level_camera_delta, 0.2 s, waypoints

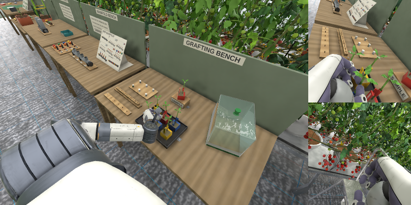R 618 322 5, 38 92 12, 88 -40 27, 5, tips 17 32 106, 18 62 108, 7 43 74, -10 40 66, -21 39 60. L 25 637 547, 59 55 60, 72 -2 -69, 0, tips 18 -37 106, 20 -53 108, 7 -43 68, -10 -41 61, -21 -40 55. Base. Head 45 45. Camera 774, 0 71 71, 100 0 0

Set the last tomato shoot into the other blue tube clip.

R500500500500500500501t500500500i501500500m500500500r500500500l500500500 L500504500500500500500t500498499i500502499m500500500r500500500l501500500 B500500500
